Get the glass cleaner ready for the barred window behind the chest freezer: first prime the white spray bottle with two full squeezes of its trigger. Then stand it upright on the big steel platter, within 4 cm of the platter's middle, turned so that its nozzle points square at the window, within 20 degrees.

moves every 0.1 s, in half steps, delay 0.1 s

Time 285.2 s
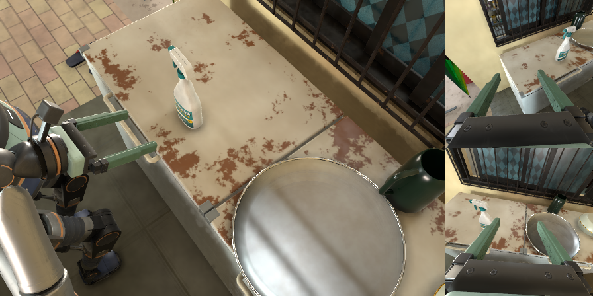C562 R466640336570545556564496423080e431672261 L349652475588542521521503402080e282698462

hold
R500506500 L500504500
R500518500e500518500 L500518500e500518500
R500534500e500534500 L500534500e500534500
R500546500e500546500 L500546500e501548496
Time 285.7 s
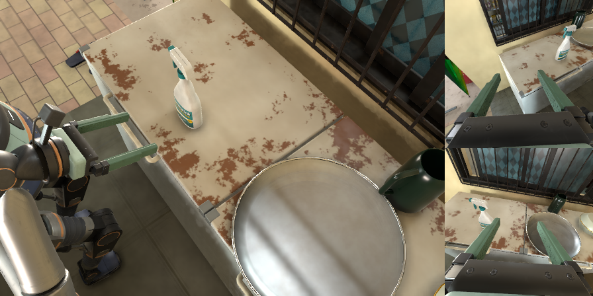C562 R466644336570545556564496423080e430676261 L349656475588542521521503402080e283702462

R500548500e499550502 L500548500e503550495
R500544500e499546502 L500544500e503544497
R500538500e500538500 L500538500e500538500
R500538500e501536498 L500538500e499538502
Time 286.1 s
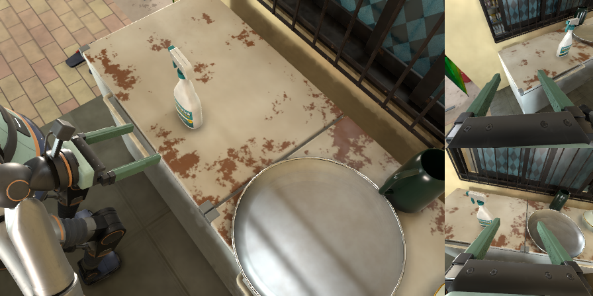C562 R466653336570545556564496423080e430684262 L349665475588542521521503402080e283710461

R500538500e501536498 L500538500e497536503
R500532500e502530499 L500532500e496530509
R500516500e502514499 L500516500e496514507
hold
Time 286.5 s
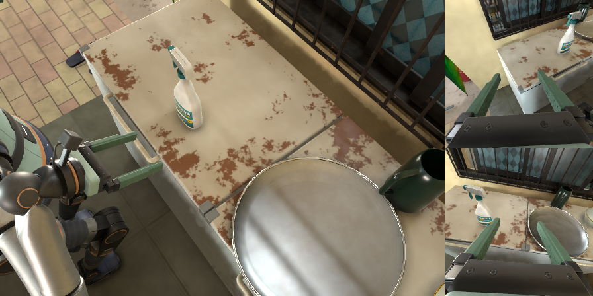C562 R466660336570545556564496423080e431692261 L349672475588542521521503402080e282718463

hold
hold
hold
R504506530
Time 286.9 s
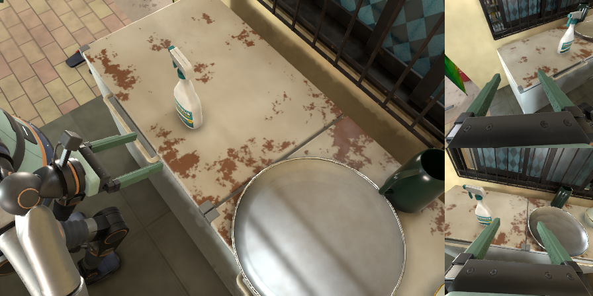C562 R466660336570545556564496423080e431692261 L349672475588542521521503402080e282718462

R510514563500502500500 L500500500
R512520588501504502500
R509522598501504502500
R506526603501504502500
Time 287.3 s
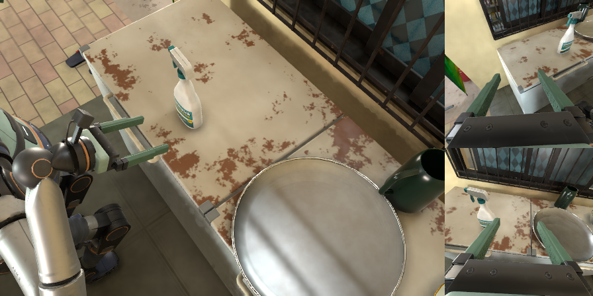C562 R468663350570546554563497422080e431682260 L349672475588542521521503402080e282718462

R504530604502504501500
R500534603502504501500e517366562
R496536602503504503500e523376587
R491538605503504503500e525390608
